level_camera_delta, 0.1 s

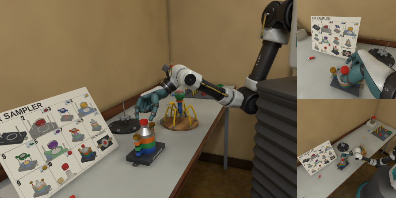R -39 301 800, -29 79 -54, -89 0 47, 26, tips 15 18 125, 15 75 126, 6 43 74, -10 40 66, -22 39 59. Base. Camera 461, -2 28 96, 100 7 0

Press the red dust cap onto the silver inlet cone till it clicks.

R500511501t500500500i500500500m500500500r500500500l500500500 B500500500
